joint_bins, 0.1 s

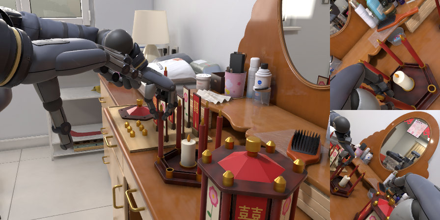R joints 78 109 -70 124 146 -42 -53, 401 -330 322, 34 37 -86, 58 64 50, 96, tips 15 -12 123, 21 106 124, 4 106 125, -13 107 122, -28 104 102. L joints 76 34 -80 118 42 -92 79, 519 78 164, 3 2 -100, -100 0 -3, 7, tips 15 -33 124, 24 -54 125, 6 -56 125, -10 -43 56, -22 -42 51. Torso joints 650. Base. Camera 464 -749 462, 7 94 -32, 100 -7 1

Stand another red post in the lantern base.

128 128 127 128 128 129 127 255 128 128 128 128 128 128 128 128 128 128 128 128 128 128 128 126 128 130 128 126 127 127 0 128 128 128 128 128 128 128 128 128 128 128 128 128 128 128 129 128 128 128
